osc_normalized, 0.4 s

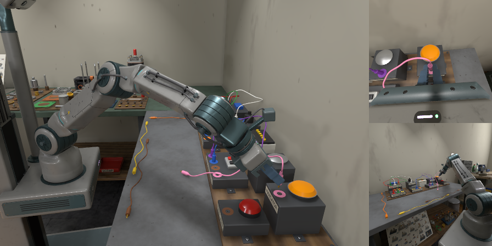R 679 -471 146, 70 -11 -71, -15 -99 1, 10. Camera 366 -942 495, 17 91 -37, 98 -19 0

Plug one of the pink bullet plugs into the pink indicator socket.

[0.031, -0.007, -0.058, -0.001, -0.028, 0.000, 0.99]
